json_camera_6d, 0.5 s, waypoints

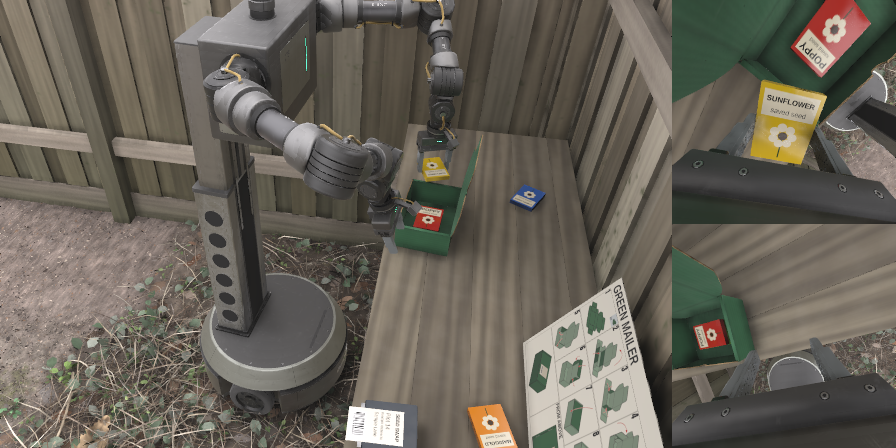R 155 33 1488, 30 65 70, -28 76 -58, 70. L 301 -178 1800, -1 76 65, -99 10 -13, 74. Base. Camera 1948, 1 -76 -65
{"right": {"position": [0.155, 0.033, 1.488], "rotation": [0.911, 0.023, -0.412, -0.282, 0.763, -0.581], "gripper": 0.070}, "left": {"position": [0.301, -0.178, 1.800], "rotation": [0.168, 0.639, -0.751, -0.986, 0.103, -0.133], "gripper": 0.074}, "base": [0.000, 0.000, 0.000]}

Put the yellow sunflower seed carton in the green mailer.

{"right": {"position": [0.154, 0.033, 1.488], "rotation": [0.911, 0.023, -0.412, -0.282, 0.763, -0.581], "gripper": 0.070}, "left": {"position": [0.273, -0.112, 1.720], "rotation": [-0.301, 0.618, -0.726, -0.953, -0.200, 0.225], "gripper": 0.072}, "base": [0.000, 0.000, 0.000]}
